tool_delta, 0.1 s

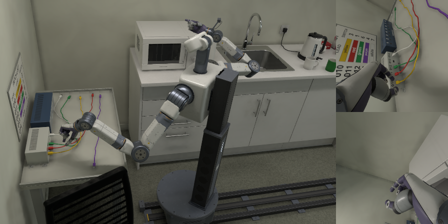R 196 730 2118, -88 -37 -31, -37 12 92, 14, tips 15 26 125, 16 67 125, 6 44 75, -10 40 66, -21 39 59. L -458 1174 1330, -42 85 -31, 60 0 -80, 10, tips 15 -29 124, 15 -64 126, 7 -44 74, -10 -40 66, -22 -40 59. Base. Camera 1303, 5 57 82, 100 -8 0

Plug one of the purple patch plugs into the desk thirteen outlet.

R500500500500500500499t500500500i500500500r500500500l500500500 L523523492489500482501t500501500i500500500m500500500r500500500l500500500 B500500500
